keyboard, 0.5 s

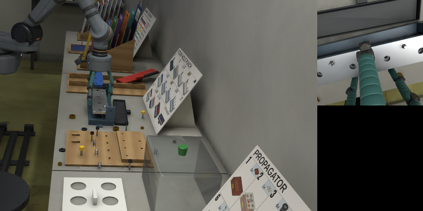R -189 693 1833, 0 100 -1, 64 0 -77, 92. Base. Camera 742, 4 35 93, 99 -12 0

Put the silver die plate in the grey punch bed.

> a1 f16 x8
